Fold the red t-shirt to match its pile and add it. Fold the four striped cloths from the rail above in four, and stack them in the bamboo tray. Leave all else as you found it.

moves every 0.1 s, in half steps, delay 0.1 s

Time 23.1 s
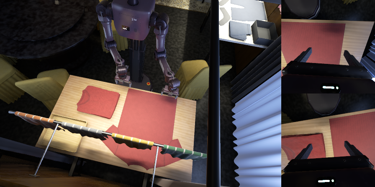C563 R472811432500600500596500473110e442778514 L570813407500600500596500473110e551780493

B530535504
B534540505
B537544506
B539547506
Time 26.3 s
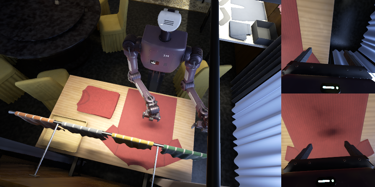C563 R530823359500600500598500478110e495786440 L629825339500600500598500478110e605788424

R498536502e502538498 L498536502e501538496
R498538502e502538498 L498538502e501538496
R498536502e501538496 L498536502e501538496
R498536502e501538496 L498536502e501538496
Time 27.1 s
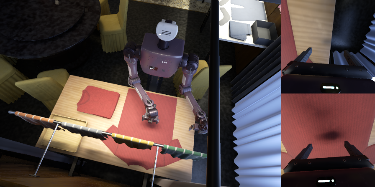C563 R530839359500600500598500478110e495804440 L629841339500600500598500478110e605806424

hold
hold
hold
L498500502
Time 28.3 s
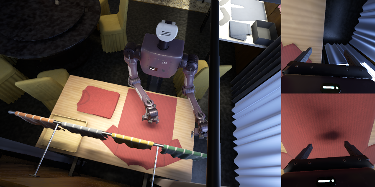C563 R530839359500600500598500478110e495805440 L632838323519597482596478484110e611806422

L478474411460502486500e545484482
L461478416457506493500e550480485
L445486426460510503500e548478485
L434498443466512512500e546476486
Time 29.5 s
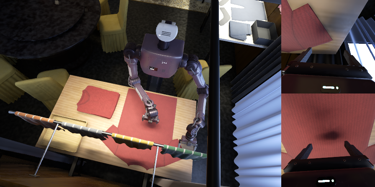C563 R530839359500600500598500478110e495805440 L601845301492581442598495481110e638792414

L491508514e503494497
L495502507502500502500e499500496
hold
hold
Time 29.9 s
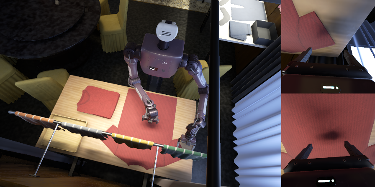C563 R530839359500600500598500478110e495805440 L600847303488582444598500480110e640790414

hold
hold
hold
L499496504
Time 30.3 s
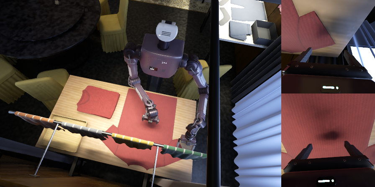C563 R530839359500600500598500478110e495805440 L600847303488582444598500480110e640791414

hold
L499496504
hold
L498498502
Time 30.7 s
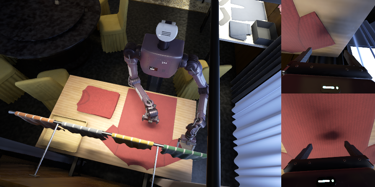C563 R530839359500600500598500478110e495805440 L600847304488582444598500480110e640791414

hold
R498498502498498500500
R502500498492490502500
R508500492483478506500
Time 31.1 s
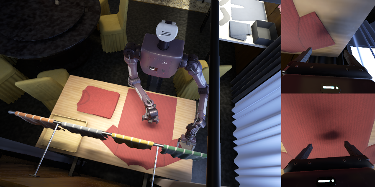C563 R530839359499600499598500480110e495805440 L600847304488582444598500480110e640791414

R521500491475466508500
R536500494469452507500
R555502506464440506500
R576504528464430502500
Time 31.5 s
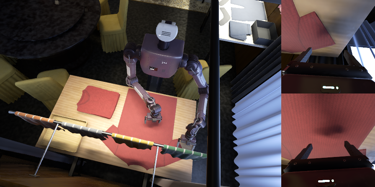C563 R536839357498597478599505511110e489806442 L600847304488582444598500480110e640791414

R595508559469422497500e463506527
R605514594476416493500e463502527
R609520634485408487500e459502529
R594522655495416485500e461500529
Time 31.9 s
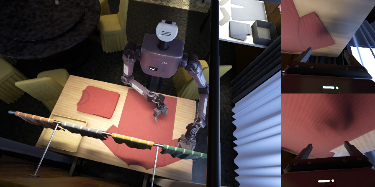C563 R558842372520590462575511565110e480807447 L600847304488582444598500480110e640790414

R571520663503426485500e467500528
R547518658507436486500e473500526
R527512633510450490500e480500523
R513508597509464494500e489500515
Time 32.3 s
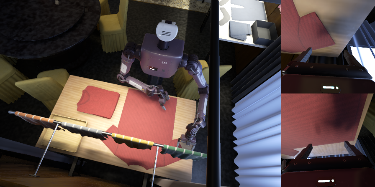C563 R572846406545587481533504594110e471807453 L600847304488582444598500480110e640791414

R506504554505482497500
R500502518503494497500
hold
R498500500500500500500
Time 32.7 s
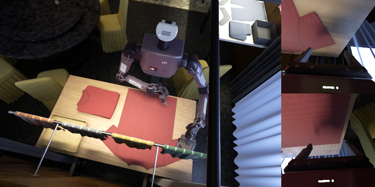C563 R573847416549586490520500598110e469807455 L600847304488582444598500480110e640790414

hold
R507502503500500500484 L498500500500500500484
R528510506 L498508490
R545518509498500500468 L496516480498500500468
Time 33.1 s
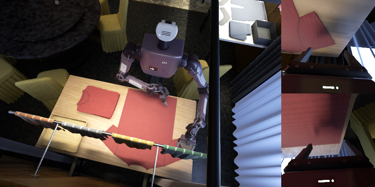C563 R575848417549587490520500598110e469807455 L600847303488582444598500479110e640790414

R553520509 L495520479
R553520509500502500460 L495520479500500500471
R552520511500502500460 L496518480
R552520511500500500460 L494518481500500498481
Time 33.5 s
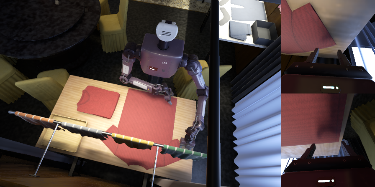C563 R587853418548587490521500598080e476807450 L599852297488582444598500480061e636791410

R554520511500500498472 L493518479
R547520508 L494518481
R528516506 L498516490498500500500
R509512502 L500512498
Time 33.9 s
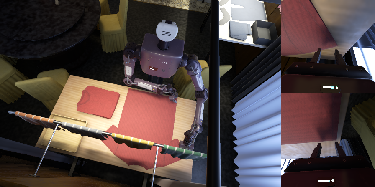C563 R598857420549587490521500598045e484807446 L598857293488582444598500479045e632791405

R502514502 L496512501
R504514501 L496512499
R504514501 L498512500
R504510501 L500510500
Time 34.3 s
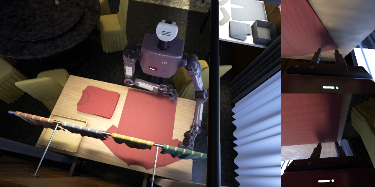C563 R599861419549587489521500598045e486807445 L598860292488582443598500479045e631792405

hold
R498500502
hold
hold
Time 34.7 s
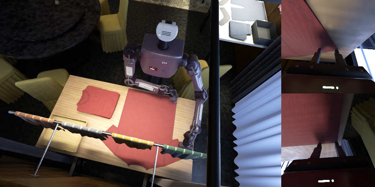C563 R600862419549587490521500598045e486807444 L598862292488582443598500479045e630792404

L498498502
hold
hold
R499498504
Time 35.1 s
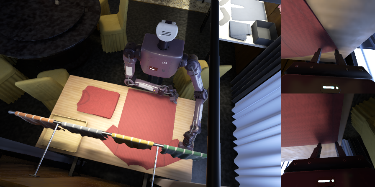C563 R600862419549587490521500598045e486807444 L598862292488582443598500479045e630792404

hold
hold
R498502502 L498500502
R498504502 L498504502
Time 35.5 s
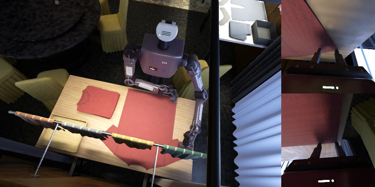C563 R600862420549587490521500598045e486807444 L598862292488582443598500479045e630792404

hold
hold
hold
R498502502 L500500502
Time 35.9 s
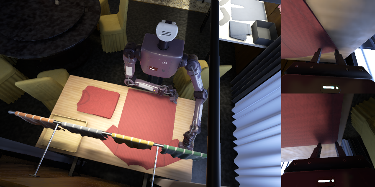C563 R600862420549587490521500598045e486807444 L598862292488582443598500479045e630792404

R498504502 L500502502
R498504502 L498502502
hold
hold
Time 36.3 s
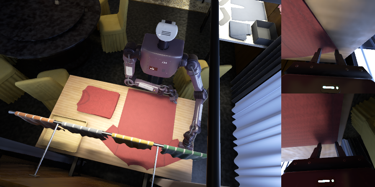C563 R600863420549586489521500598045e486807444 L598862292488581443598500479045e630792404

hold
hold
R498504502500500502494 L498502502500500500494
hold
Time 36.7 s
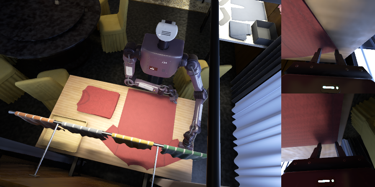C563 R600863420549586490521500598045e486807444 L598862292488581443598500479045e630792404

hold
hold
R498502502498500500490
hold
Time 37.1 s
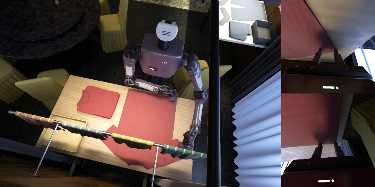C563 R600863420549587490521500598032e486807444 L598862292488581443598500479039e630792404

R498504500500500500510
hold
hold
hold
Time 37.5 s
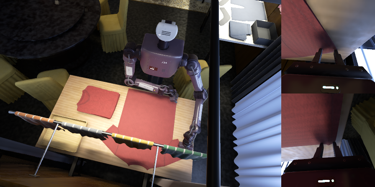C563 R600863420549586490521500598032e486807444 L598862292488581443598500479039e630792404

hold
hold
hold
hold
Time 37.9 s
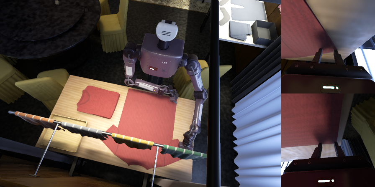C563 R600863420549586489521500598041e486807444 L598862292488581443598500479039e630792404

hold
hold
hold
hold
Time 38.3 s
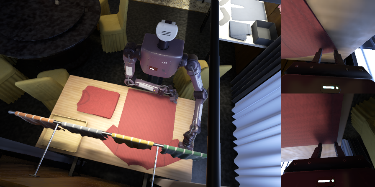C563 R600863420549586489521500598041e486807444 L598862292488581443598500479039e630792404

hold
hold
hold
hold
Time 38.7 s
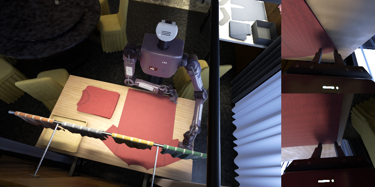C563 R600863420549586489521500598041e486807444 L598862292488581443598500479039e630792404

hold
hold
hold
hold
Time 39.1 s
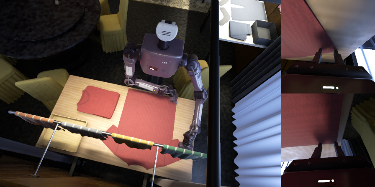C563 R600863420549586489521500598041e486807444 L598862292488581443598500479039e630792404

hold
hold
hold
hold
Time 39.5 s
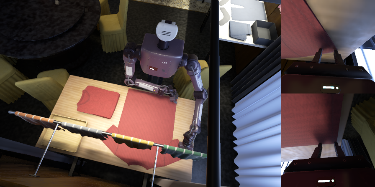C563 R600863420549586489521500598041e486807444 L598862292488581443598500479039e630792404

hold
hold
hold
hold
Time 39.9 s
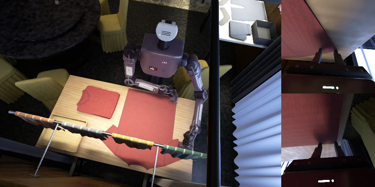C563 R600863420549586489521500598041e486807444 L598862292488581443598500479039e630792404

hold
hold
hold
hold
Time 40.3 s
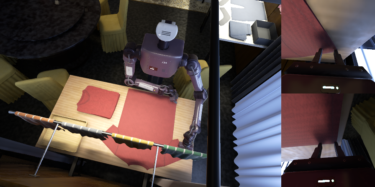C563 R600863420549586489521500598041e486807444 L598862292488581443598500479039e630792404

hold
hold
hold
hold
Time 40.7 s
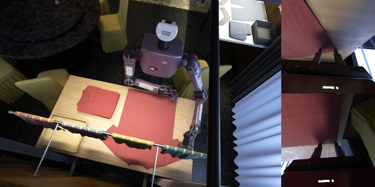C563 R600863420549586489521500598041e486807444 L598862292488581443598500479039e630792404

hold
hold
hold
hold
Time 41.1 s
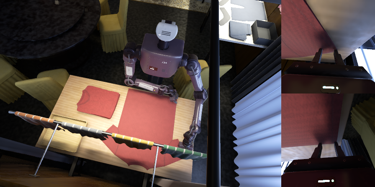C563 R600863420549586489521500598041e486807444 L598862292488581443598500479039e630792404

hold
hold
hold
hold
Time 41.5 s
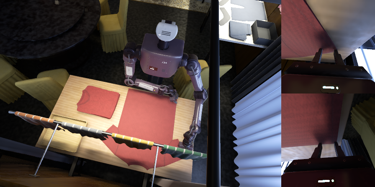C563 R600863420549586489521500598041e486807444 L598862292488581443598500479039e630792404

R498502500500500502493 L498502502502500500496
hold
R498502498498500500490 L497500503500500500490
R497502497 L493500504500500500490
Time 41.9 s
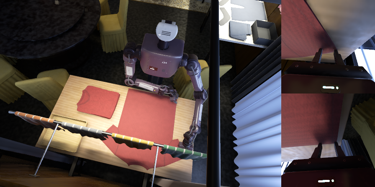C563 R600863419549587490521500598041e487807444 L598862292488582444598500479039e630792404

R495502495500500500500 L493500504500500500490
R495502495500500500492 L493500504500500500496
R497502497500500500490 L495500503500500500490
R497502497 L493500504500500500490
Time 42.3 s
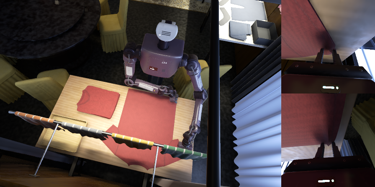C563 R599863418549587490521500598021e486807444 L596862292488582443598500479024e630792404

R497502497500500500495 L495502503500500500497
R497502497 L495500503
R497502497498500502496 L493500504500500500495
R497502495 L493502504
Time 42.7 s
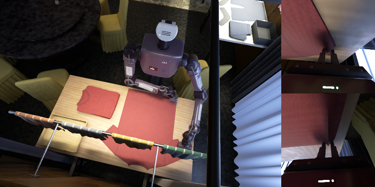C563 R599863417549587490521500598012e486807444 L595862292488582443598500479012e629792404

R497502497500500500494 L495500503500500500494
R497502497500500500494 L493500504500500500494
R497502495 L493500504
R496502493 L491500504
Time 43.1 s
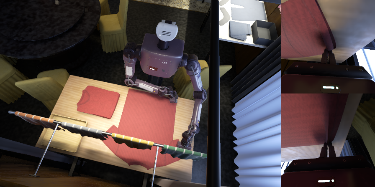C563 R599863416549587490520500598005e487807444 L595862293488581443598500480003e629793405

R496502493 L491500504
L493500504
hold
hold
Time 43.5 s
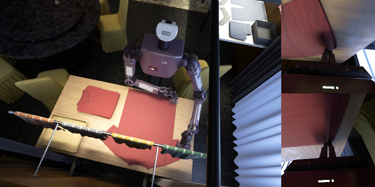C563 R599863415549587490520500598005e487807443 L593862293488581443598500480003e629793405

R494488501 L491476504
R490476502500500498500 L483454506
R489472505e487500499 L480446504500500500500
R487474505e487500499 L475452508
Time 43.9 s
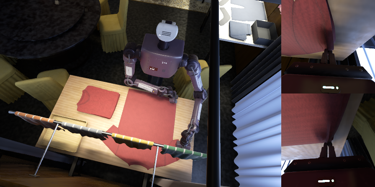C563 R597859415549586490521500598005e486807444 L591856293488582443598500479003e629793405

R486476503500500498500e489500505 L473456508
R487480505500500498500e488502509 L471460508
R485480505500500498500 L471462506
R485480505 L469464507
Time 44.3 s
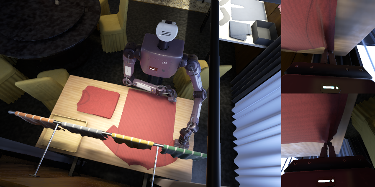C563 R595854416550586489521500598005e483807445 L585847295488582444598500479003e629793405

R485484505500500498500 L469466509
R485484505 L471468508
R483484506498500498500 L471470506
R483486506 L469472509
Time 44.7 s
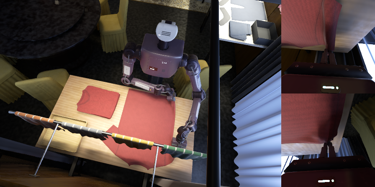C563 R591851416551585489521500598005e480807447 L579840296488582444598500479003e627794404

R485486505500500498500 L469470509
R485484505 L469470509
R485484505500500498500 L471472508
R484486503 L471472508
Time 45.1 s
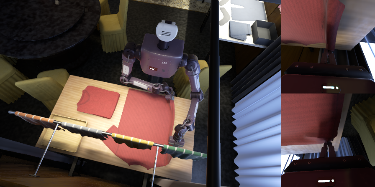C563 R588847417552584489521500598005e477807449 L572834298488582443598500479003e623795403

R485486505500500498500 L469472507
R485486505 L469472509
R485486505500500498500 L467470509e480498486
R483486506500500498500 L467470509
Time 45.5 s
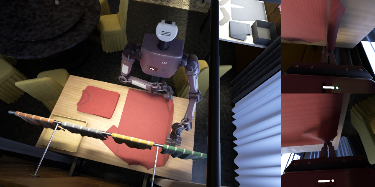C563 R585844418554584488521500598005e474807451 L566828299488582443598500479003e619796402

R481486506500500498500 L465474510500500498500
R481486506500500498500 L463474510
R479488507500500498500 L461474511500500498500
R479488509 L459478511499500496500
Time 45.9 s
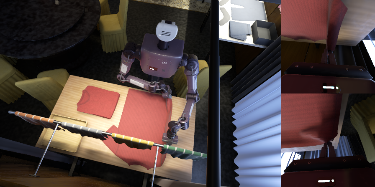C563 R581841419555583488521500598005e471807453 L558822301489582443598499479003e614796400

R479490507500500498500 L457482511
R479492507 L461484511499500496500
R487496505 L475492508
hold
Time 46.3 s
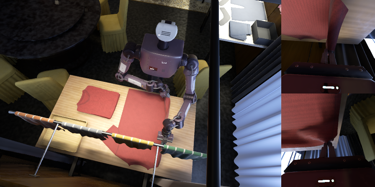C563 R576839420556582488521500598005e467806456 L549819302491582443598496479003e609796397

L498498502
hold
hold
hold
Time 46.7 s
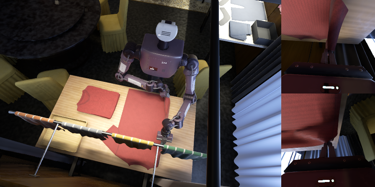C563 R576839420556582488521500598005e467806456 L549819302491582443598496479003e608796397

hold
hold
hold
hold
